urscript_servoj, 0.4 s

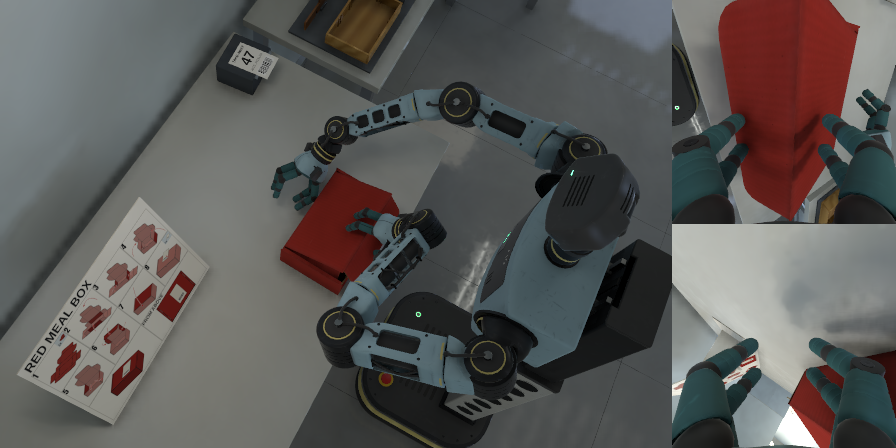R joints 78 15 -127 48 -1 32 -51, 617 -30 55, 25 71 -66, -82 -21 -53, 52, tips 19 -34 131, 19 34 131, -19 33 131, -19 -34 131. L joints 69 18 -100 118 34 -92 -79, 389 -14 121, 50 -2 -86, 86 -4 50, 80, tips 19 47 131, 19 -49 131, -19 -49 131, -19 47 131. Torso joints 741. Base. Camera 327 604 1594, 9 -38 -92, -87 -47 11
servoj([1.3635, 0.2685, -2.2121, 0.8401, -0.0095, 0.5539, -0.8931]) # right
rq_move(137) # right
set_thumb([0.019, -0.034, 0.131]) # right
set_index([0.019, 0.034, 0.131]) # right
set_middle([-0.019, 0.033, 0.131]) # right
set_ring([-0.019, -0.034, 0.131]) # right
servoj([1.1967, 0.3059, -1.7407, 2.0636, 0.5996, -1.6045, -1.3716]) # left
rq_move(73) # left
set_thumb([0.019, 0.047, 0.131]) # left
set_index([0.019, -0.049, 0.131]) # left
set_middle([-0.019, -0.049, 0.131]) # left
set_ring([-0.019, 0.047, 0.131]) # left
set_torso([0.741])
set_base([0.000, 0.000, 0.0000])

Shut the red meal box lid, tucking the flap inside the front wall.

servoj([1.3654, 0.2708, -2.2132, 0.8470, -0.0093, 0.5476, -0.8911]) # right
set_thumb([0.019, -0.035, 0.131]) # right
set_middle([-0.019, 0.035, 0.131]) # right
servoj([1.2109, 0.3131, -1.7016, 2.0491, 0.6633, -1.5972, -1.4096]) # left
rq_move(78) # left
set_index([0.019, -0.046, 0.131]) # left
set_middle([-0.019, -0.046, 0.131]) # left
set_ring([-0.019, 0.048, 0.131]) # left
